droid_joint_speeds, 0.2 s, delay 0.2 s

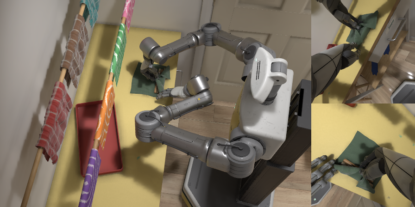R joints 36 46 -38 112 61 -105 50, 532 -254 801, -62 -4 -79, 78 6 -62, 0, tips 19 51 131, 26 62 136, 6 57 134, -11 55 132. L joints 81 6 -100 119 47 -97 115, 384 -134 790, -11 25 -96, -95 25 17, 39, tips 30 -105 101, 29 -155 105, 5 -165 110, -19 -156 105. Torso joints 675. Base. Camera 265 745 2441, 13 -46 -88, -96 -27 0

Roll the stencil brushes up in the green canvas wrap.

[0.00, 0.00, 0.00, 0.00, 0.00, 0.00, 0.00, 1.00, 0.000, 0.000, 0.000, 0.000, 0.000, 0.000, 0.000, 0.000, 0.000, 0.000, 0.000, 0.000, 0.03, 0.05, 0.01, -0.08, 0.01, 0.09, -0.10, 0.62, 0.000, 0.000, 0.000, 0.000, 0.000, 0.000, 0.000, 0.000, 0.000, 0.000, 0.000, 0.000, 0.001, 0.000, 0.000, 0.00]
